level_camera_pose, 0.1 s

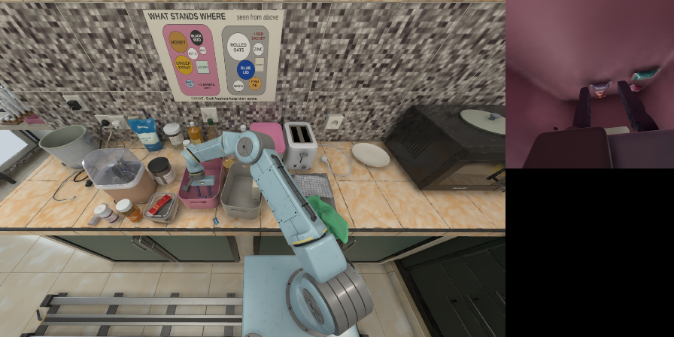R -247 675 435, 2 91 -41, 100 -1 3, 37. Base. Head 0 49. Camera 1557, 0 75 66, 100 0 0
R438669359502591459600499503037 B500500500 E500500

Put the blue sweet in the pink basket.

R438662358504591459600499509037
